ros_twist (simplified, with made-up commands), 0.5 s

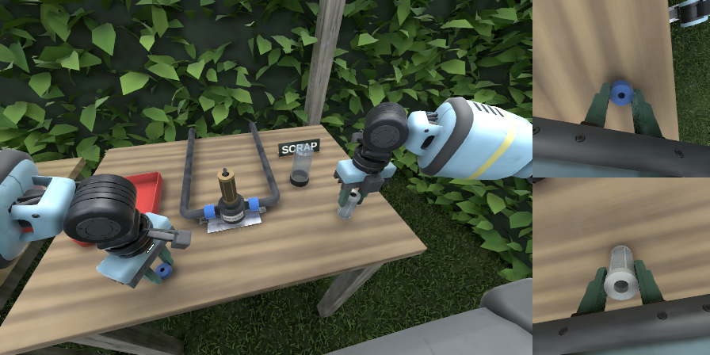R 468 -296 63, 0 0 -100, -3 -100 0, 35. L 405 163 29, -1 1 -100, -88 48 1, 29. Base. Camera 203 -18 450, 70 -15 -69, -21 -98 0

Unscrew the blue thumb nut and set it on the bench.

right_twist: {linear: {x: 0.000, y: 0.000, z: 0.000}, angular: {x: 0.00, y: 0.00, z: 0.00}}
right_gripper: {position: 0.025}
left_twist: {linear: {x: -0.001, y: 0.000, z: -0.023}, angular: {x: 0.00, y: 0.00, z: -0.01}}
left_gripper: {position: 0.000}
cmd_vel: {linear: {x: 0.000, y: 0.000}, angular: {z: 0.000}}
